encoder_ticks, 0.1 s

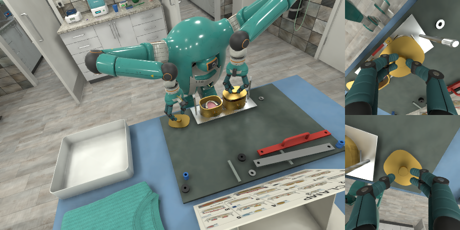R joints 137 95 -106 135 105 -77 139, 365 -261 66, 0 0 -100, 25 -97 0, 32, tips 0 -25 146, 12 24 146, -12 24 147. L joints 150 49 -106 112 -57 68 121, 398 23 111, -1 0 -100, 77 64 -1, 15, tips 0 15 145, 12 -16 146, -12 -18 146. Torso joints 399. Base. Camera 988 -393 686, -71 12 -70, 33 93 -18
3603,3125,837,3589,3242,1172,3631,32,0,-25,146,12,24,146,-12,24,147,3751,2604,846,3328,1398,2819,3420,15,0,15,145,12,-16,146,-12,-18,146,399,0,0,2048

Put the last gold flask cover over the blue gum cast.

3596,3118,802,3599,3205,1207,3643,32,0,-25,146,12,24,146,-12,24,147,3744,2604,843,3334,1390,2807,3424,0,0,-14,128,12,7,135,-12,8,134,398,0,0,2048
